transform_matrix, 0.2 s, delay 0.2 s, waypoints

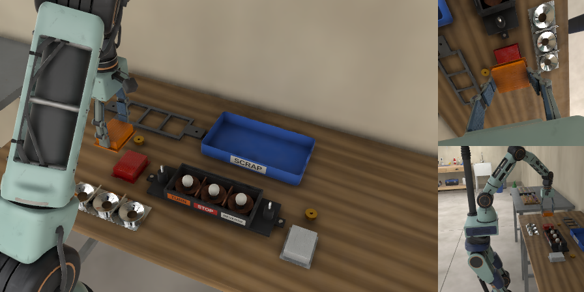R 489 185 987, 0 0 -100, -100 1 0, 73. Base. Camera -139 -317 1660, 69 25 -68, 38 -93 4
matrix: -0.015 -1.000 -0.004 0.489 -1.000 0.015 0.004 0.185 -0.004 0.004 -1.000 0.987; gripper: 0.073
base: 0.000 0.000 0.000

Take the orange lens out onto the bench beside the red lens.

matrix: -0.012 -1.000 -0.001 0.490 -1.000 0.012 0.008 0.240 -0.008 0.001 -1.000 0.927; gripper: 0.062
